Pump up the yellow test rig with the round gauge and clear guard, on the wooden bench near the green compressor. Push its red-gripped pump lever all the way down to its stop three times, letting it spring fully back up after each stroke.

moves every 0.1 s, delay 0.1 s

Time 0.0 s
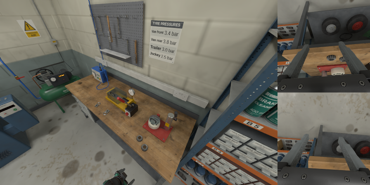C540 R517721254500600500423500564080e511617211 L479720285531588537423499564080e425640219

hold
B500503500
B500510500
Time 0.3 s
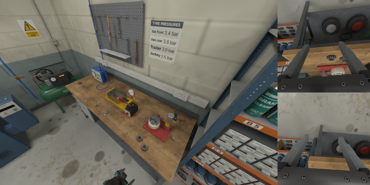C540 R517721254500600500423500564080e511617211 L480720285531588537423500564080e425640219

B500520500
B500531501
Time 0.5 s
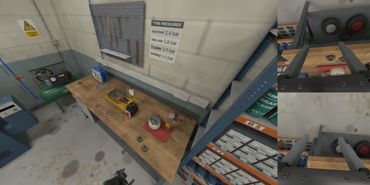C540 R517721254500600500423500564080e511617211 L480720285531588537423500564080e425640219

B500541501
B500550501
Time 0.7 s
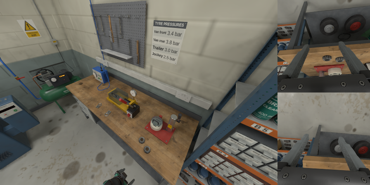C540 R517721254500600500423500564080e512617210 L480720285531588537423499564080e427640218

B500557500
B499563501
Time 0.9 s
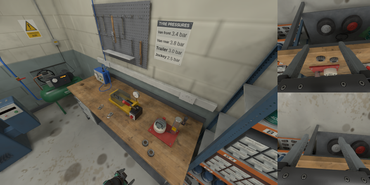C540 R517721254500600500423500564080e511617211 L480720285530588537423499564080e425640219

B499567501
B500570501
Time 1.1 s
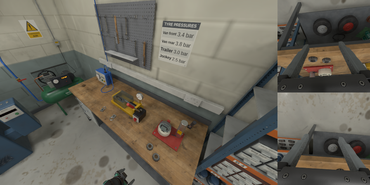C540 R517721254500600500423500564080e511617211 L479720285530588537423499564080e425640219

B500572501
B500572501
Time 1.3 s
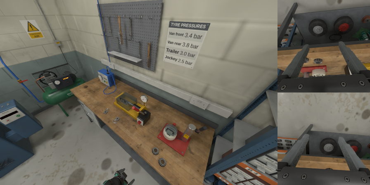C540 R517721254500600500423500564080e511617211 L480720285531588537423499564080e425640219

B500571501
B500567501
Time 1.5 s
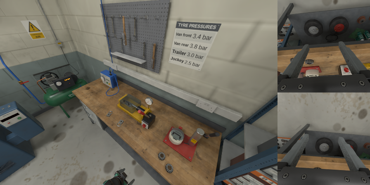C540 R517721254500600500423500564080e511617211 L479720285530588537423499564080e425640219

B499562501
B499556501
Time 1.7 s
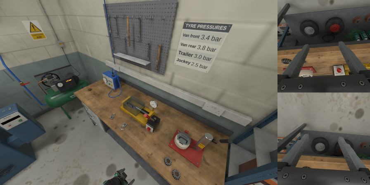C540 R517721254500600500423500564080e511617211 L479720285531588537423499564080e425640219

B500549501
B500541501
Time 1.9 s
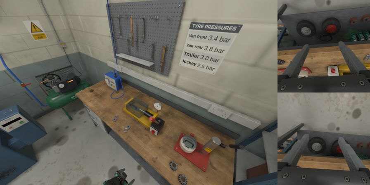C540 R517721254500600500423500564080e511617211 L479720285530588537423499564080e425640219

B500531500
B500521500
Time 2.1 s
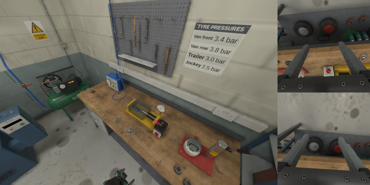C540 R517721254500600500423500564080e512617210 L479720285531588537423499564080e427640218

B500510500
hold
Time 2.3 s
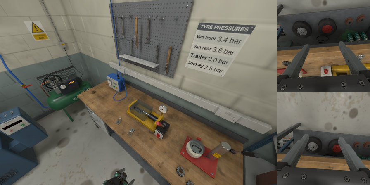C540 R517721254500600500423500564080e511617211 L479720285531588537423499564080e425640219

hold
hold
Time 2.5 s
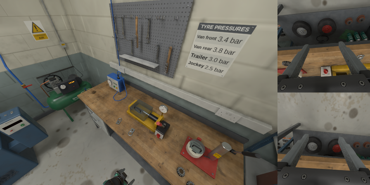C540 R517721254500600500423500564080e511617211 L480720285531588537423500564080e425640219

hold
L505487506503500498460
L511472513506500495460
